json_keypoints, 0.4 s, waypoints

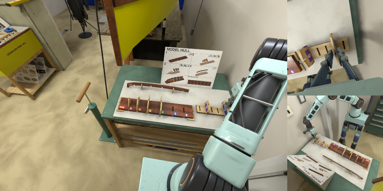R 525 -338 97, -1 0 -100, 1 -100 0, 18. Base. Head 9 52. Camera -5 146 773, 61 10 -78, 15 -99 0
{"arm": {"points": [525.8, -338.5, 216.7, 525.0, -319.2, 96.8, 525.3, -357.2, 96.7]}, "base": [0.0, 0.0, 0.000], "head": [0.154, 0.900]}

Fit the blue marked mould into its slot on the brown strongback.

{"arm": {"points": [525.8, -337.9, 210.8, 525.2, -319.6, 90.7, 525.5, -357.6, 90.9]}, "head": [0.154, 0.898]}
